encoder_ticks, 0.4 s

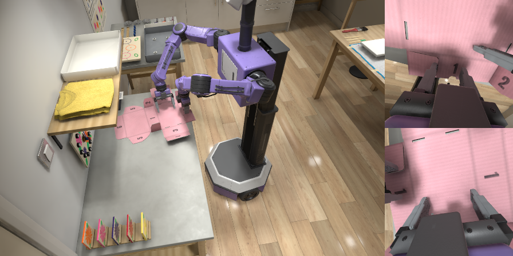R joints 89 55 67 104 -61 -57 -36, 474 -165 19, 0 42 -91, 100 0 0, 94. L joints 108 -7 56 96 -57 -57 107, 363 -107 32, 0 -8 -100, 1 -100 8, 52. Torso joints 745. Base. Camera 616 1045 1150, -16 -65 -74, -95 30 -6
3057,2674,2806,3228,1358,1397,1636,94,3273,1967,2683,3140,1395,1402,3269,52,745,0,0,2048

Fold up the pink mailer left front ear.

3045,2667,2804,3218,1353,1409,1628,94,3331,2060,2754,3218,1440,1287,3097,94,745,0,0,2048
